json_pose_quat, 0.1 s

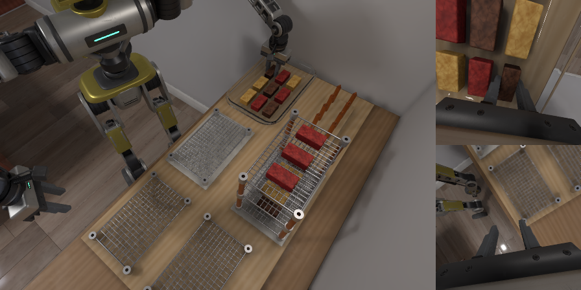R 428 -301 205, 1 34 -94, 100 -4 0, 42. L 248 560 38, 0 0 -100, -95 -31 0, 30. Base. Camera 840 -101 828, -44 28 -85, 56 83 -1
{"right": {"position": [0.428, -0.301, 0.205], "rotation": [0.121, -0.709, -0.684, -0.123], "gripper": 0.042}, "left": {"position": [0.248, 0.560, 0.038], "rotation": [0.001, 0.809, -0.588, 0.000], "gripper": 0.030}, "base": [0.000, 0.000, 0.000]}

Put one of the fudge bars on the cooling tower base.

{"left": {"position": [0.248, 0.560, 0.057], "gripper": 0.029}}
